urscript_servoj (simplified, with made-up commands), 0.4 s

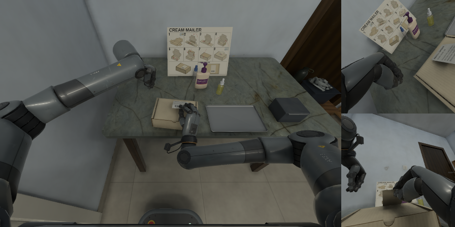R joints 48 44 -89 117 122 98 -39, 545 -50 871, 93 30 -20, 33 -50 80, 0, tips 16 41 123, 24 51 125, 6 58 124, -13 57 120. L joints 60 49 -56 95 58 -65 32, 670 103 900, -5 3 -100, -91 42 6, 0, tips 16 -40 123, 24 -51 125, 6 -50 124, -13 -52 120. Torso joints 581. Base. Head 0 50. Camera 127 0 1332, 64 0 -77, 0 -100 0
right: servoj([0.8459, 0.7675, -1.5562, 2.0398, 2.1256, 1.7138, -0.6750])
right: rq_move(255)
right: set_thumb([0.016, 0.041, 0.123])
right: set_index([0.024, 0.051, 0.125])
right: set_middle([0.006, 0.058, 0.124])
right: set_ring([-0.013, 0.057, 0.120])
left: servoj([1.0514, 0.8487, -0.9747, 1.6584, 1.0090, -1.1402, 0.5641])
left: rq_move(255)
left: set_thumb([0.016, -0.040, 0.123])
left: set_index([0.024, -0.051, 0.125])
left: set_middle([0.006, -0.050, 0.124])
left: set_ring([-0.013, -0.052, 0.120])
set_torso([0.581])
set_base([0.000, 0.000, 0.0000])
set_head([0.0017, 0.8713])

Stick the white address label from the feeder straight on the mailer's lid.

right: servoj([0.8318, 0.7421, -1.5947, 2.0085, 2.0983, 1.7414, -0.6521])
right: set_thumb([0.019, 0.047, 0.121])
right: set_index([0.024, 0.045, 0.123])
right: set_middle([0.006, 0.056, 0.123])
right: set_ring([-0.014, 0.057, 0.120])
left: servoj([1.0519, 0.8493, -0.9743, 1.6593, 1.0095, -1.1411, 0.5644])
left: set_thumb([0.017, -0.043, 0.122])
left: set_index([0.024, -0.050, 0.125])
set_base([0.000, 0.000, -0.0001])
set_head([0.0017, 0.8687])
